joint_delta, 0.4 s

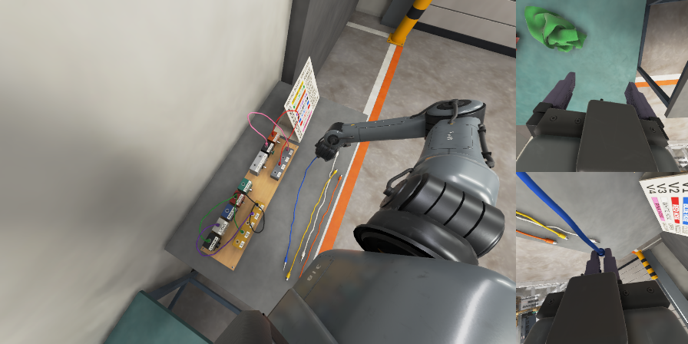R joints -11 78 -34 104 -50 -55 30, 256 -591 186, 6 -55 -83, 93 -28 25, 12. L joints -2 3 67 102 13 -104 -79, 167 626 222, 0 0 -100, 0 -100 0, 94. Torso joints 728. Base. Head -45 68. Camera 200 -40 975, 26 -26 -93, -71 -71 0

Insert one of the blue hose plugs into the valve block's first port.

R503525558564436599683488 B500500500
